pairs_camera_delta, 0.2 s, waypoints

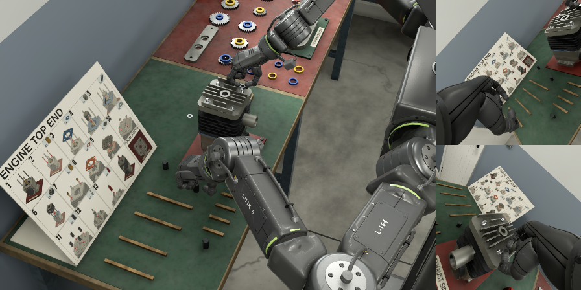R 60 -151 1416, -13 68 72, -99 -5 -13, 4, tips 15 26 91, 15 49 92, 5 36 57, -8 35 51, -18 34 45. L -39 88 1128, 0 68 73, 79 45 -42, 11, tips 14 -23 91, 14 -56 92, 5 -36 62, -8 -34 55, -18 -33 50. Base. Camera 1954, 1 -68 -73

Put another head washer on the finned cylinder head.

R: position x=+0 y=+6 z=-2 grip=-4 thumb thumb_x=+0 thumb_y=+4 thumb_z=-2 index index_x=+0 index_y=-3 index_z=-2 middle middle_x=+0 middle_y=+0 middle_z=+0 ring ring_x=+0 ring_y=+0 ring_z=+0 little little_x=+0 little_y=+0 little_z=+0 | L: position x=+0 y=+0 z=+0 grip=-1 thumb thumb_x=+0 thumb_y=+0 thumb_z=+0 index index_x=+0 index_y=+0 index_z=+0 middle middle_x=+0 middle_y=+0 middle_z=-1 ring ring_x=+0 ring_y=+0 ring_z=+0 little little_x=+0 little_y=+0 little_z=+0 | base forward=+0 left=+0 turn_left=+0.0
